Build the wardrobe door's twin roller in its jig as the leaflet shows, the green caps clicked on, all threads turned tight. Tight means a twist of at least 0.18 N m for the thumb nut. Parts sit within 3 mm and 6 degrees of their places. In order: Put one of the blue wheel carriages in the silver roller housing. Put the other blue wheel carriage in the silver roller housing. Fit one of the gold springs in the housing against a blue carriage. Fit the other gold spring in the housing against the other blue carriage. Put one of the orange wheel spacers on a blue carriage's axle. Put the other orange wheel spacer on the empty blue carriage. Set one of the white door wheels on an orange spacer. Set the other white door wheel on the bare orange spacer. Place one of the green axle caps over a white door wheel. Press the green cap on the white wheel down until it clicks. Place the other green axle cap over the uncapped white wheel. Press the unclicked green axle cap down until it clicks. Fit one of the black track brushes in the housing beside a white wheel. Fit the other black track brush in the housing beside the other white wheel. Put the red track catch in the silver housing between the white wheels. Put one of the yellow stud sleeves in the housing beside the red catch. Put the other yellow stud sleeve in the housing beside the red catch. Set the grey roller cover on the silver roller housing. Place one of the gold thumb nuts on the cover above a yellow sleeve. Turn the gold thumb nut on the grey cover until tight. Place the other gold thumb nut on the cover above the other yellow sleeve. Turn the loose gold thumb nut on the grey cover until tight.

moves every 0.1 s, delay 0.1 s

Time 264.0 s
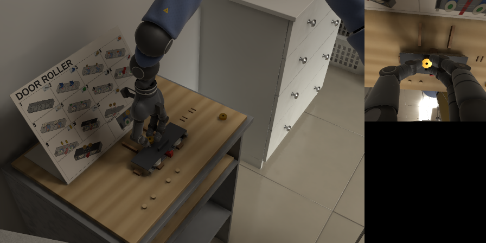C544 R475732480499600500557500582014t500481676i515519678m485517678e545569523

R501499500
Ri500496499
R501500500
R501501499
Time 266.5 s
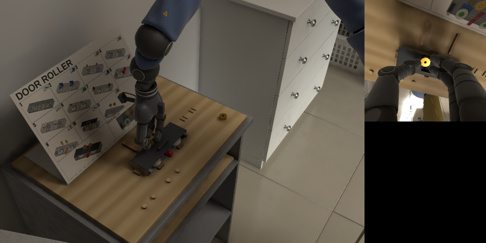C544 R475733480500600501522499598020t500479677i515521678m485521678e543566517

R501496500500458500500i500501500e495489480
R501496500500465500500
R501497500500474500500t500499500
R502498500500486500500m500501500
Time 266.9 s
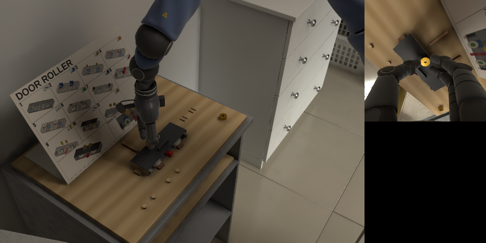C544 R475732480500600501467499594021t500478677i515521678m485521678e543561510

hold
R501498500
hold
Rt500504500i500497500m500497500
Rt500505500i500495500m500495500
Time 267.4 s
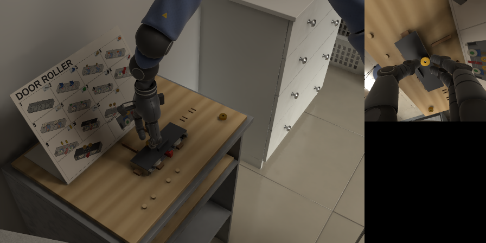C544 R475732480500600501459499591022t500477677i515522678m485522678e543561509

Rt500505500m500495500
Rt500505500i500495500m500495500
Rt500505500i500495500m500495500
Rt500505500i500495500m500495500
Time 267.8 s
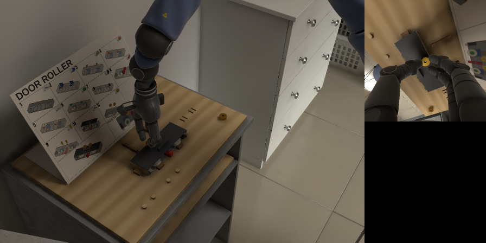C544 R475732480500600501459499591010t500484677i515516678m485516678e543561509

Rt500505500i500495500m500495500
Rt500505500i500495500m500495500
Rt500505500i500495500m500495500
R501500499t500501499i500499499m500499499
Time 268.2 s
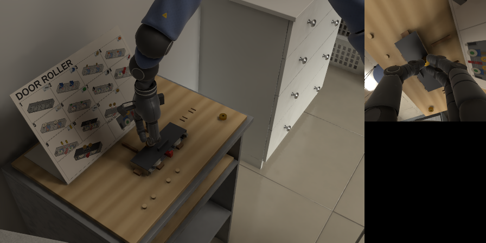C544 R475732480500600501460499591000t500489677i515512679m485511679e543561509

R502502499t500505497i500496498m500496498
R502504500t500509495i500493496m500492496
R502504500499502500500t500511495i500491496m500490496
R501504500499518500500
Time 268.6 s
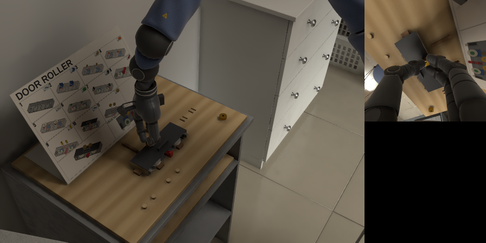C544 R475733480500600501460499592000t500489676i515511678m485512678e542561510

R501504500500538500500
R502504500500549500500
R502504500500551500500e499520522
R502504500500551500500e499520520
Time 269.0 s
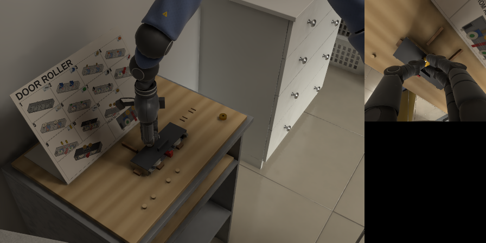C544 R475733480500600500513500599000t500489676i515511678m485512678e544567519

R502504500500551500500e498521520
R502504500500552500500
R502503500500551500500
R502503500500551499500
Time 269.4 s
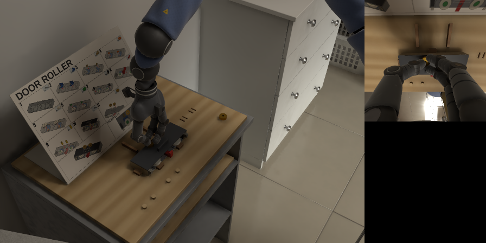C544 R475733480499600500571500571000t500489676i515511678m485512679e545572525

R502503499500551499500
R502503499500551500500e498522516
R502503499500551500500
R502503499500551499500
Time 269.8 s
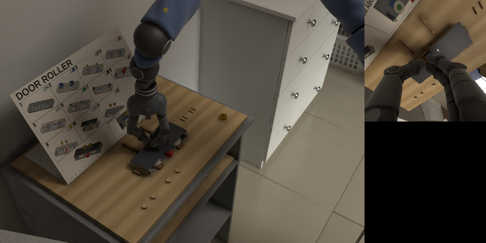C544 R475733480499600500600501494000t500489676i515511678m485512679e546581534

R502503499499551499500
R502503499499551500500e499523515
R502503499500551500500
R501503499500551500500
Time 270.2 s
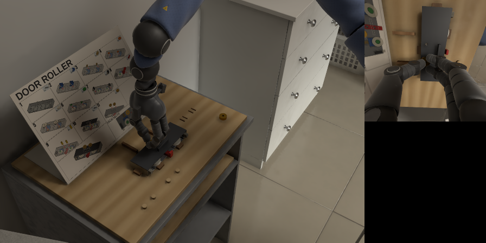C544 R475733480499600500569501428000t500489676i515511678m485512679e547588540

R501503499499551500500
R501503499499551500500e500521512
R501503499499551500500
R501503499499551500500
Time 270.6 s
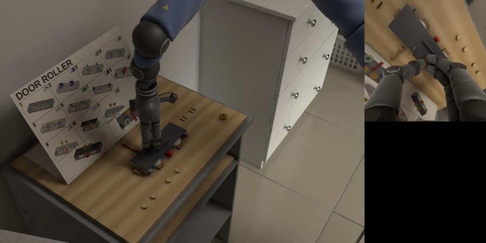C544 R475733480499600501502501400000t500489676i515511678m485512679e547595545

R501503499499551500500
R501503499499552500500
R500503499499551500500e498518507
R500503500499550500500
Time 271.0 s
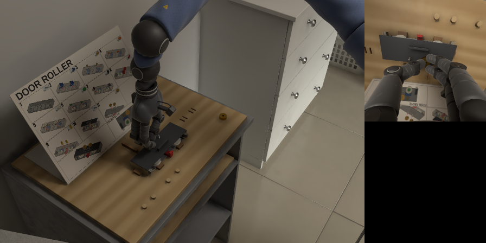C544 R475733480500600500433500426000t500489676i515511678m485512679e548602549

R500503500499549500500
R500503500500549500500
R501503500500549500500
R501503500500545500500
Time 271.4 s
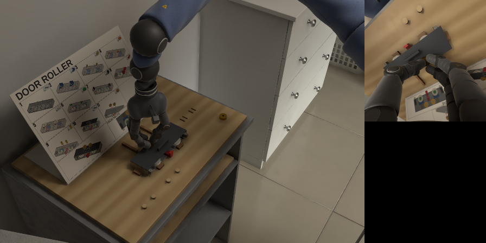C544 R475733480500600501401500488000t500489676i515511678m485512679e547609551

R501503500500527501500
R501503500500510501500
hold
hold
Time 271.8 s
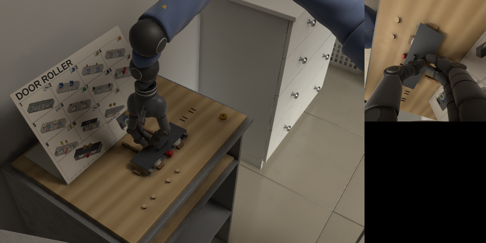C544 R475733480500600500402500521000t500489676i515511678m485512679e547611552

R501501500m500491496
R501499500t500506497i500495498m500494497
R501497500t500499499i500500499m500500498
R501495500500497501500t500495500i500504500m500503499
R502495500500480501500t500495500i500505500m500504500e501491497
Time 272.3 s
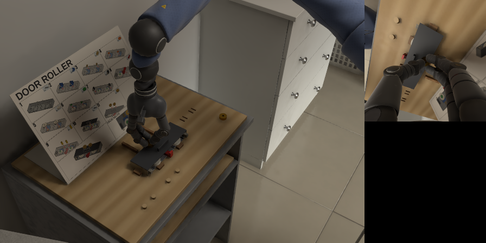C544 R475733480500600500402500521001t500488676i515510677m485511677e548610552

R503496500500461500500t500496501e500488495
R502498499500451500500e499489495
R501499500500450501500
R501499500500451501500
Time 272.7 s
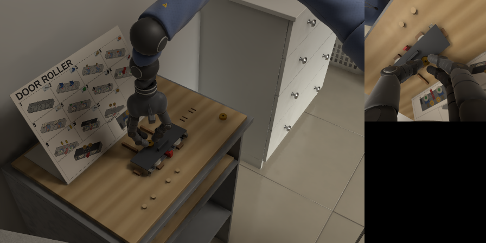C544 R475732480500600500406500465009t500483677i515515678m485515678e548604550

R501498500500451500500
R501498499500451500500e497487492
R502499500500450500500
R501498500500450501500
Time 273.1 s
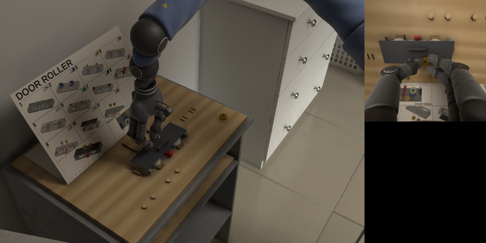C544 R475732480500600500454500411010t500483677i515515678m485515678e548598546

R501498500500450501500
R501498500500451501500
R501498499500451500500e497486489
R502499499500450500500
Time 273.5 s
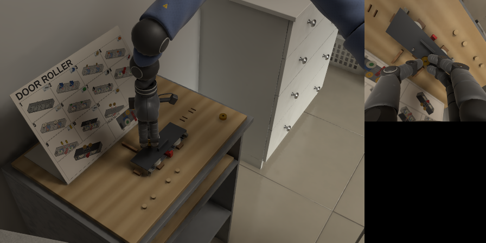C544 R475732480500600500526500403010t500483677i515515678m485515678e547591542

R502498500500450501500
R501498500500450501500
R501498500500451500500e496485486
R502499500500451500500
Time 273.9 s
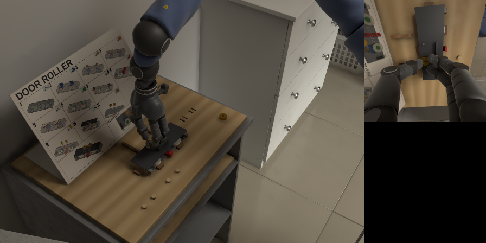C544 R475732480500600500584500446010t500483677i515515678m485515678e547584537

R502498500500451501500
R502498500500450501500
R501498500500450501500
R501498499500450500500e494486483
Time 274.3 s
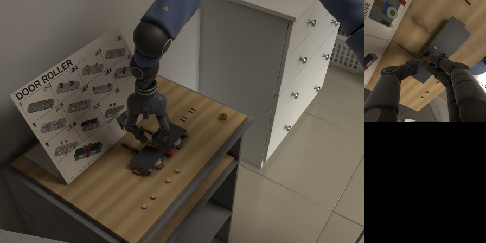C544 R475732480500600500599500516010t500483677i515515678m485515678e546577531

R502498500500450500500
R502498500500451501500
R502499500500450501500
R501498500500450500500e494487480
